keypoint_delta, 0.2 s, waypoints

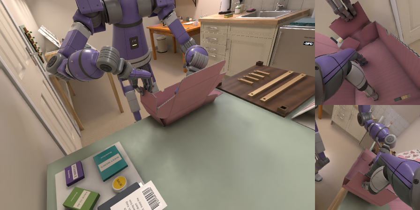R -103 341 620, 6 100 4, 84 -7 54, 0, tips 16 33 123, 21 45 124, 3 45 124, -13 47 122. L 64 465 669, -1 100 -1, 78 1 63, 91, tips 14 5 125, 21 -101 125, 5 -101 124, -12 -101 121. Base. Camera 1261, -8 56 83, 99 14 0

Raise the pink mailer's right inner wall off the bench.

R524519514477498487477503487t502525490i498483491m502493496r501498499 L502506500503498507497500501t501502500i500501500m499499501r500500500 B500500500
